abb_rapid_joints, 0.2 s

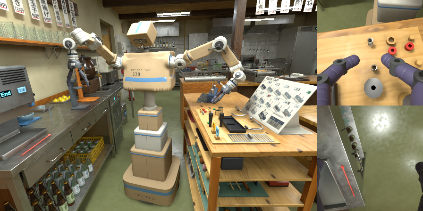R joints 128 7 -142 50 -84 57 28, 489 -283 1139, 0 0 -100, 0 100 0, 126, tips 0 -74 146, 0 74 147. L joints 159 61 102 90 45 64 134, 119 534 961, 9 -66 -74, -99 -14 0, 30, tips 0 24 146, 0 -23 147. Torso joints 529. Base. Camera 1293 495 1296, -91 -29 -30, -29 96 -4
T_ROB_R: MoveAbsJ [128.4,6.6,-142.3,50.0,-83.7,57.1,28.3], vmax, fine, tool0;
T_ROB_R: g_MoveTo 126.1;
T_ROB_R: Set_thumb [0.0,-74.4,146.1];
T_ROB_R: Set_index [0.0,73.6,146.7];
T_ROB_L: MoveAbsJ [158.9,60.7,101.6,89.6,44.8,64.0,134.0], vmax, fine, tool0;
T_ROB_L: g_MoveTo 29.8;
T_ROB_L: Set_thumb [0.0,23.7,146.4];
T_ROB_L: Set_index [0.0,-22.7,147.0];
Set_torso [529.0];
Set_base [0.0,0.0,0.0];

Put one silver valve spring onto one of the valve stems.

T_ROB_R: MoveAbsJ [128.3,6.8,-141.9,50.2,-83.7,56.7,28.5], vmax, fine, tool0;
T_ROB_L: MoveAbsJ [153.7,64.3,104.0,87.2,47.5,61.6,135.0], vmax, fine, tool0;
Set_torso [530.0];
Set_base [-0.2,0.0,0.0];
